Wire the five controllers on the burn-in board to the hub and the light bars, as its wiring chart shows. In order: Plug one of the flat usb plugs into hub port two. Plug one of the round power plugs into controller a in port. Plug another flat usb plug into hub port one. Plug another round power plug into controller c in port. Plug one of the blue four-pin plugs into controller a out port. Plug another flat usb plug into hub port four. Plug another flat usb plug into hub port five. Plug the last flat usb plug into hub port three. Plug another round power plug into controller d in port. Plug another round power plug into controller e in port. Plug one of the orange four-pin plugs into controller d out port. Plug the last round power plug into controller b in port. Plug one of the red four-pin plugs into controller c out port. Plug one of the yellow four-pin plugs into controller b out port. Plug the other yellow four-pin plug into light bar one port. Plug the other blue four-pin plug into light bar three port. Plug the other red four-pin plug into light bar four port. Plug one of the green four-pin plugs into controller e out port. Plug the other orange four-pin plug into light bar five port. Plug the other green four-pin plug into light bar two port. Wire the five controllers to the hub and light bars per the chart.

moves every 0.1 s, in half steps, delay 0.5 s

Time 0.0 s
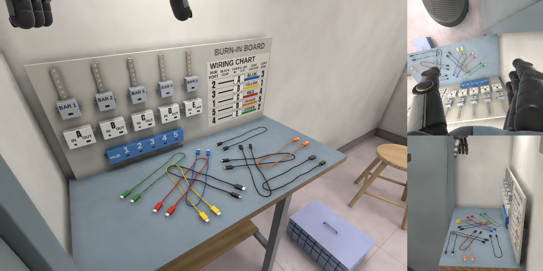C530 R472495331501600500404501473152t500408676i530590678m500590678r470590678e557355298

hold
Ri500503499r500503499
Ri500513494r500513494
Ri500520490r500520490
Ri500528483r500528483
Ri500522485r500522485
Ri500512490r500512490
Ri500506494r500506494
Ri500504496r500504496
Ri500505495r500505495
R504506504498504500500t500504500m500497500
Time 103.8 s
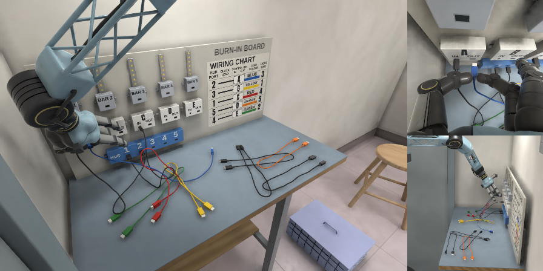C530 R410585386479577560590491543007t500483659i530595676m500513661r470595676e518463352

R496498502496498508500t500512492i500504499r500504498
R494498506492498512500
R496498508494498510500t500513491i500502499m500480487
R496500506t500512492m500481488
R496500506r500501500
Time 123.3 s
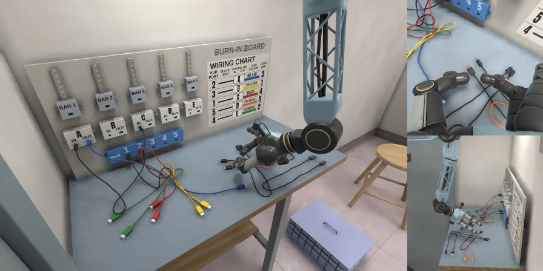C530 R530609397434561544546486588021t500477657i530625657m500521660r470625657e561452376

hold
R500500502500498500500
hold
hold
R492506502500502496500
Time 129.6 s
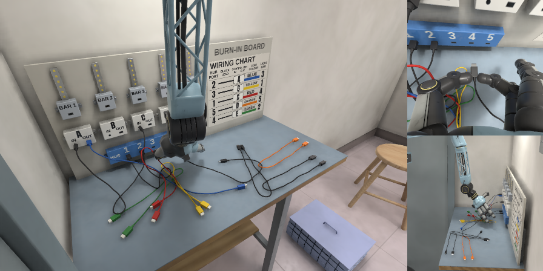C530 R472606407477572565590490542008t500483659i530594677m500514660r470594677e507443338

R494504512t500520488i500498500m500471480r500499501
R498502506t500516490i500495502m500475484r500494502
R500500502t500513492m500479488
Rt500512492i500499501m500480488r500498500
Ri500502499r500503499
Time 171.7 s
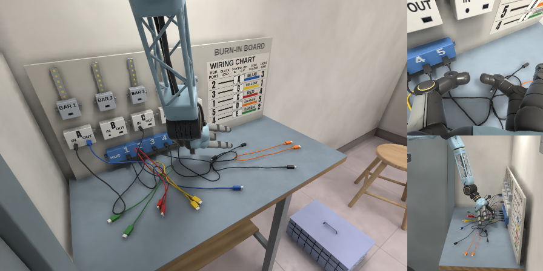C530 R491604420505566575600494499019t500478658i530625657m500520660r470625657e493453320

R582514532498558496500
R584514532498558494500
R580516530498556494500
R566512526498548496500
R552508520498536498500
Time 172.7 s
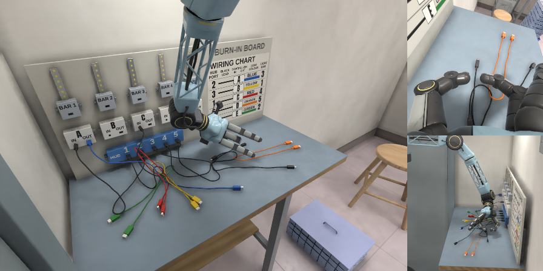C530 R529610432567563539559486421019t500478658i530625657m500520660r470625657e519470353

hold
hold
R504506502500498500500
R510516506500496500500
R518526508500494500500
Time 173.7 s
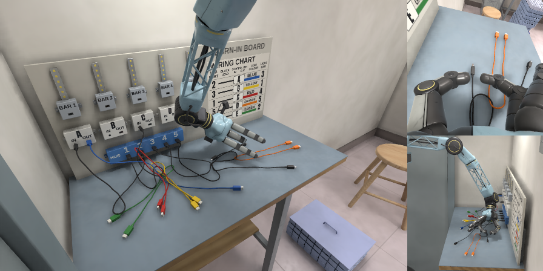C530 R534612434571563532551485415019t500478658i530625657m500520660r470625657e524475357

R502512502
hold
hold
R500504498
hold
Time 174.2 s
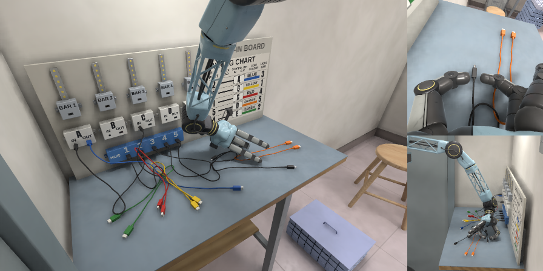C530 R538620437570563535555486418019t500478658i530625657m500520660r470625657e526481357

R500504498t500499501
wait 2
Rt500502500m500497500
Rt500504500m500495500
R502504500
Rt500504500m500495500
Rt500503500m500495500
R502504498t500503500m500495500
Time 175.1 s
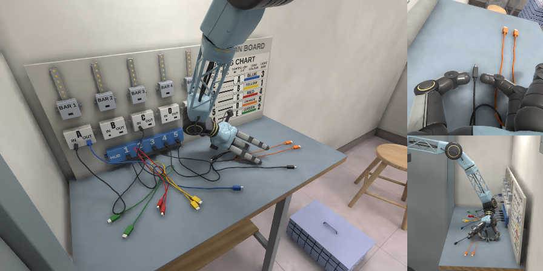C530 R538622437569563536555486418018t500478657i530625657m500520660r470625657e526483357

Rt500504500m500495500
Rt500501500m500501500
Rt500502499i500498502m500495497r500497502
Rt500503499i500496504m500494497r500496504
R502502496i500495505r500495504
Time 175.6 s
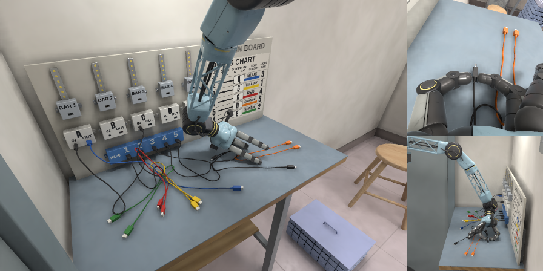C530 R538622437569563536555486418008t500482657i530625657m500514660r470625656e526483357

R500498496t500503499i500497503r500495504
R500490496t500504498i500499501m500495498
R498482498m500494497r500495504
R494472494500496500500t500505497i500499501m500493496r500496503
R488462490500492500500i500498502m500492496r500496504
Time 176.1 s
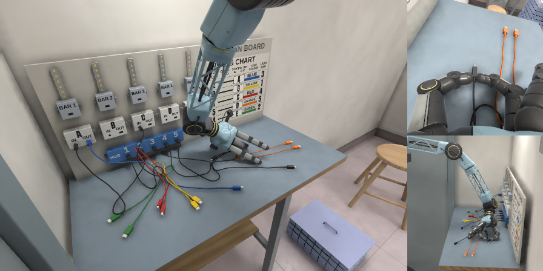C530 R538622437569563535555486418005t500483658i530624658m500511660r470624657e526483357

R484450482500486500500t500506497i500497503m500491496r500495504
R478438474500478500500i500496503m500491495r500493505
R474426466500470498500t500507496i500496503m500490494r500496503
R472418460500464498500t500508496m500489494r500496503
R468416458500462500500i500500499m500488493r500496503e450388436
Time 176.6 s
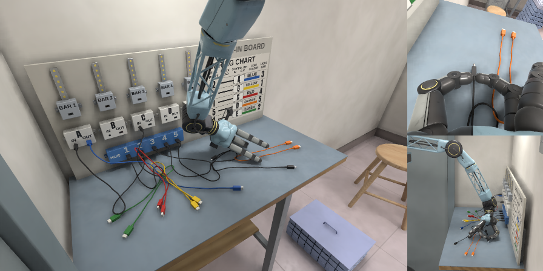C530 R538618436569563536556486418004t500484658i530621661m500510660r470618662e525478357

R468414460500462500500t500509495i500501499m500487493r500497502
R462422462500462498500i500501499r500498501
R452434468498460494500i500502499m500486492r500498501
R438450474496456492500t500510494i500502499m500485491r500497502
R422466480496454490500i500502499r500496502
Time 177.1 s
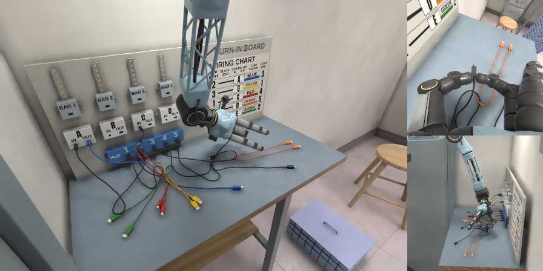C530 R532601429558563551574486434004t500484658i530612667m500510660r470612667e516454349

R410480484496452488500t500511493m500484490e468486448
R402488488496448486500i500501499m500483490e468496452
R396492490498448484500t500512492i500502498m500482489r500499500
R398492492500448484500i500502499r500500499
R400494492502448486500t500513492i500499500m500481488r500502499
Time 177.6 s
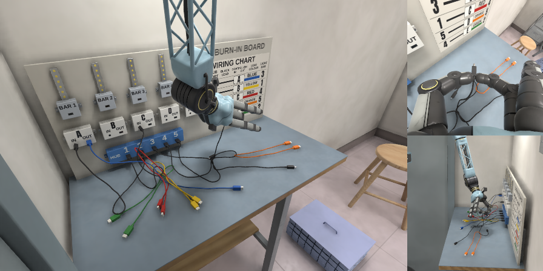C530 R519582420536563569593483467003t500484658i530610669m500510660r470607670e505431331

R404494494504450488500i500498501
R416502500504458490500t500514491m500480487
R432512508502468494500i500497502m500479487
R452522516502480496500e496528508
R470526522502490500500t500515490i500496502m500478485e494536508
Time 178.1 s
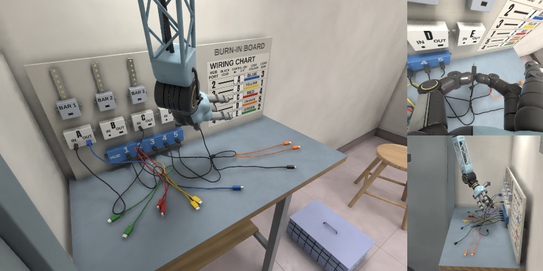C530 R493579417510562578594469512003t500484658i530612667m500510660r470603672e498429320

R480524522e498532512
R490518518t500516489i500498501m500477484r500499500
R496510512i500498501m500476483r500498501
R498502506t500515490i500494503m500478485r500494503
R500500502500498500500t500512492i500492504m500483489r500491504
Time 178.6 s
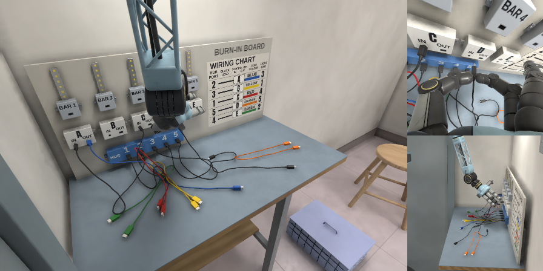C530 R472580417490560579581459541003t500484659i530608670m500510661r470605671e496433318

Ri500492504m500483490r500492504
hold
Ri500497502
hold
R500500502500498498500
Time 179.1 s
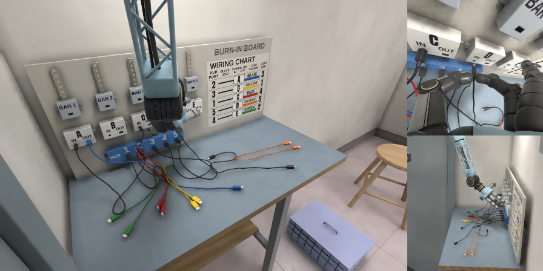C530 R468584421488560579581460543003t500484659i530603672m500510661r470603672e495439320

R502498504498492496500
R502498506498492494500
R502498508m500482489r500499500
R496500506500498500500i500499500
R496500506m500483490
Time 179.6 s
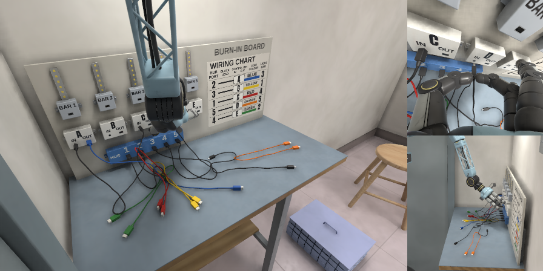C530 R468585421487560579581460543003t500484659i530596676m500510661r470595676e496439320

R496500506500500500500
R496498508502502498500m500482489
R494500508t500515490m500478485
Rt500517489m500475483
Rt500519487m500472480
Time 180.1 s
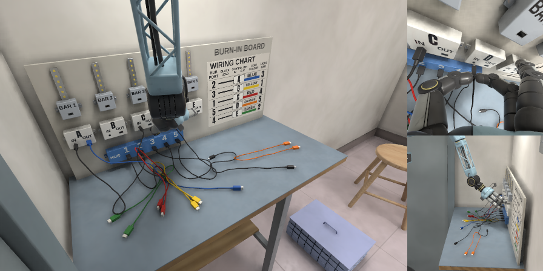C530 R468584423486561578577458547003t500484659i530595677m500510661r470594676e496438321

R498498510t500521485m500470477
Rt500522483m500467474
R500500506
R506502500
R508500494
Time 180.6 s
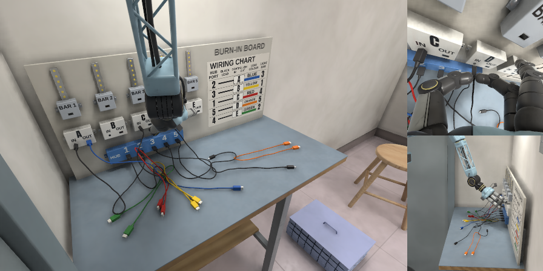C530 R468585423487560579577457546003t500484658i530594677m500510660r470594676e495439320

R508500492
R506500492t500521484m500469476
R504500494t500518487i500496501m500473481r500496502
Rt500515489i500493503m500478485r500493503
Rt500512492i500494502m500483490
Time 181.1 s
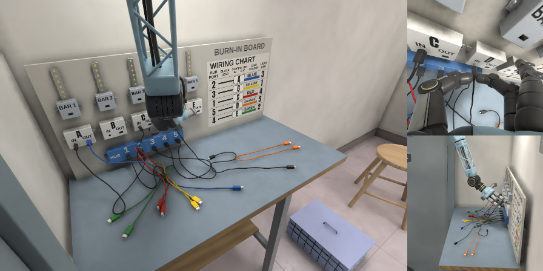C530 R468584423486560579577457546003t500484658i530594677m500510661r470594676e496439320

Ri500499500m500484490r500499501
Ri500503499r500503499
Ri500505498r500504498
hold
Ri500503499r500503499
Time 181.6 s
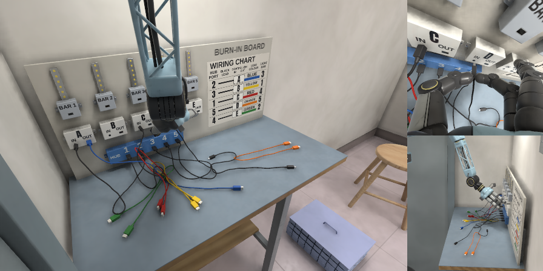C530 R469584422487560579577457546003t500484659i530592677m500510661r470593677e496438320

hold
hold
hold
hold
hold
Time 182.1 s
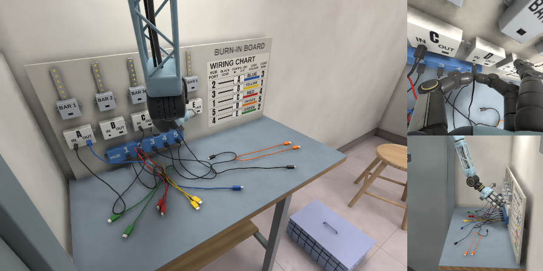C530 R469584422487560579577457546003t500484658i530592677m500510661r470592677e496438320

hold
hold
R502500500504500506500
R502500500506498512500
R502502500508496516500t500512492m500482489
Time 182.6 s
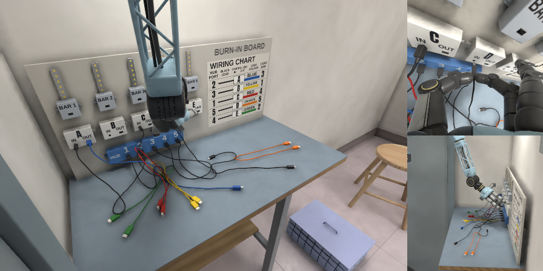C530 R469584422487560579577457546003t500484658i530594677m500510661r470594677e496438320

R502500500508494516500t500511492m500484490
R502502498508494514500t500513491m500481487
R500500500508496514500i500499500m500481488r500499500
R498502502504498510500t500511493m500484490
R496500506
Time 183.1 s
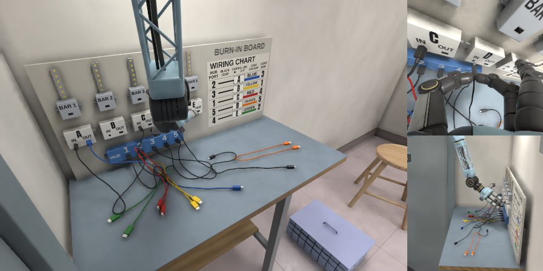C530 R469584422484558580579459546003t500484658i530594677m500510661r470594677e497439322

R496498508i500501500r500501500
R498498508
R498498508502500500500
R496498508502502500500t500512492m500482489
Rt500514491m500479486
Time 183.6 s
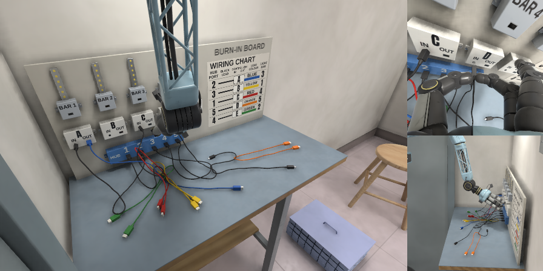C530 R469585422475550583582466546003t500484658i530593677m500510661r470593677e500441328

Rt500516489m500475483
R496498508t500518487m500472480
Rt500520486m500469477
Rt500522484m500467473
R498498502
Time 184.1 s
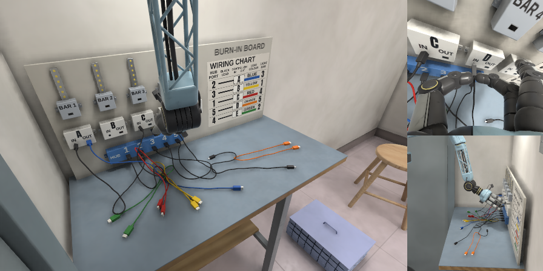C530 R468585423474550583582466546003t500484658i530594677m500510661r470594677e500442328

R502498498
R506498494
R508500490t500521484m500469475
R504500492t500518487i500496501m500473480r500497501
R502500496t500515490i500494502m500477485r500494502
Rt500512492i500494502m500482489r500495502
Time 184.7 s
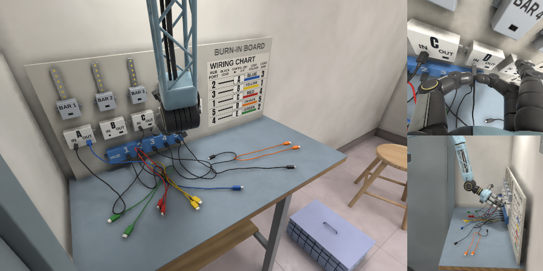C530 R468585423475550583582465545003t500484658i530594677m500511661r470594677e500442328

Rt500511492i500499500m500483489r500499500
Ri500503499r500502499
hold
Ri500504499r500503499
R502506498496502506500e504502506
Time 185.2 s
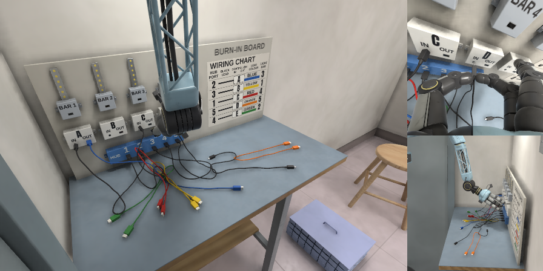C530 R469585421475549583582465545003t500484658i530591678m500510661r470592678e500441328

R502514498492504516500
R502522500488506526500
R502528500486506532500t500512492i500501499m500482488r500501499
R502530500486506534500
R502528498488506532500t500514490m500478485
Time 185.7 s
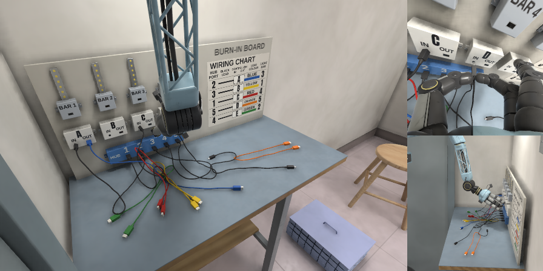C530 R469585421475549583582465545003t500484658i530592677m500510661r470592677e500441327

R502520498492502524500t500516489m500475483r500501500
R500510500496500514500t500518487m500472479
R494504510i500499501
R490502518t500516489m500475483r500498501
R490500518t500513491i500496502m500480487r500496502e496506498
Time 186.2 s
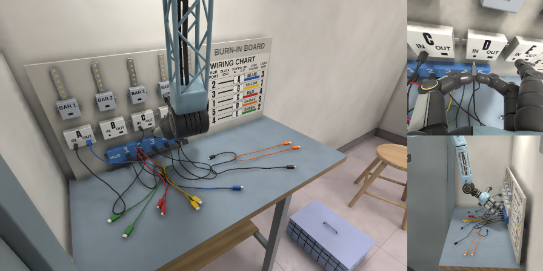C530 R469591421468551580590490542003t500484658i530594676m500510661r470593677e507444338

R494496510t500511493i500498501m500483489r500497501
R498490500r500499500
R502486496i500501499r500502499
R502484496
R502484498
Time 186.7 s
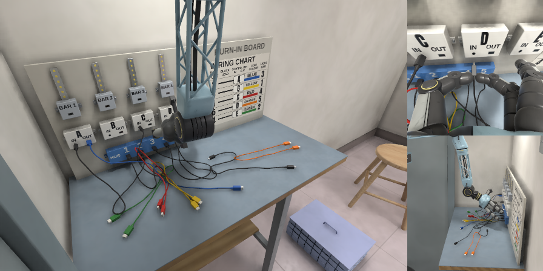C530 R468594423464550578591502541003t500484658i530594677m500510661r470594676e512447344

R502486498
R502486500
R500490500i500502500
R500496498
R502500494
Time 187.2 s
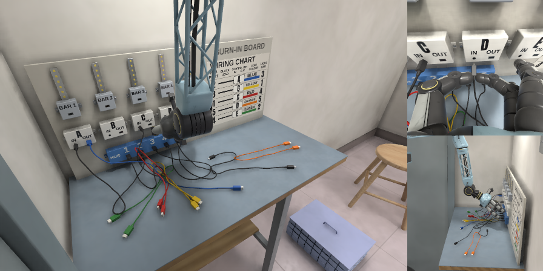C530 R468591423464550578591502541003t500484658i530592677m500510661r470593677e512445343

R506502490
R510500486
R510498486
R506494492502498494500
R502492496506494486500
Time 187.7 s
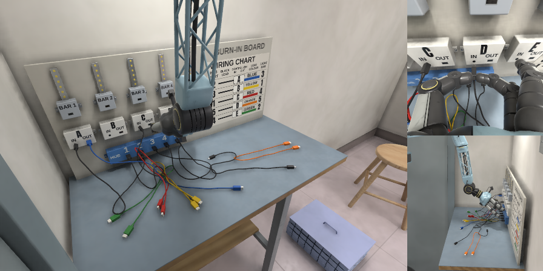C530 R468589423464551578591502541003t500484658i530595676m500510661r470593677e512442343

R502488498510490478500
R504488498512488472500t500512492m500481487e466492458
R504486498514488470500t500514491m500478485r500501499
R502488498516490472500t500516489m500475482
R502492500512492480500t500518488m500472479
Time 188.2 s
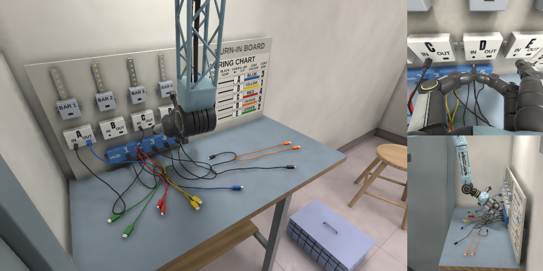C530 R470588420464551578591500542003t500484658i530595677m500510661r470594677e511441342

R500496502508496488500t500520486m500469476
Rt500522484m500467473
Rt500519486i500498500m500470477r500498501
Rt500516489i500495502m500475482r500494503
Rt500513491i500494502m500479486r500493503
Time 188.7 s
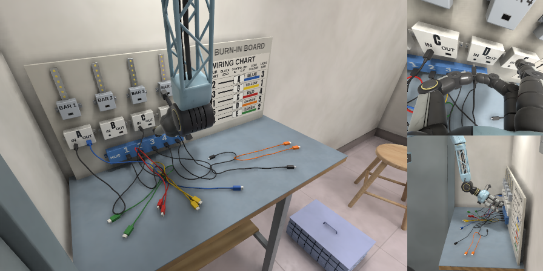C530 R470585420467550580584477549003t500484658i530595677m500510661r470594676e504440333

Rt500511493i500496501m500483489r500497502
Ri500501500r500501500
R500500502i500503499r500504499
R494500508502502498500i500504499r500504498
R490500512504504496500
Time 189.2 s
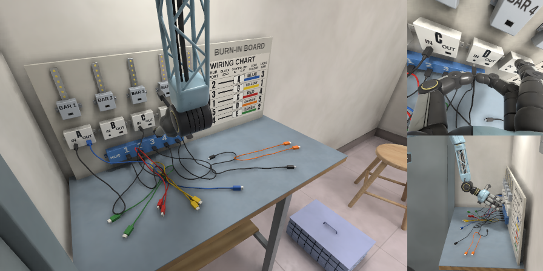C530 R470585420468548582580468550003t500484658i530593677m500510661r470593677e502440330

R490500510t500512492i500502499m500481487
R494498508t500511493m500483489
R500498508
R498500508r500501500
R496500508502504498500
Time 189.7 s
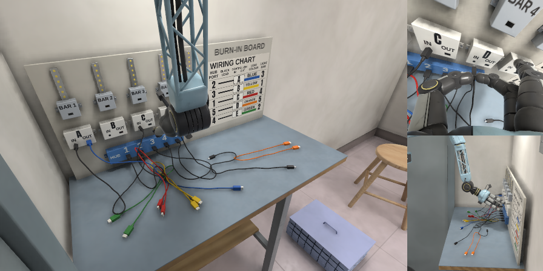C530 R469585421469548582581467549003t500484658i530592677m500510661r470593677e501441330

R496500508504508498500t500512492m500481487
R496500506t500514491i500501500m500478484
Rt500516490m500474482
Rt500518488m500471478
Rt500520486m500469475
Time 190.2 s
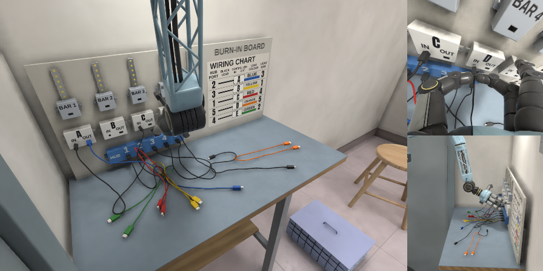C530 R468585423471547583581466548003t500484658i530594677m500511661r470594677e501442329

Rt500521485m500466472
R494502508
R492502512
R490500516
R490500518502502500500
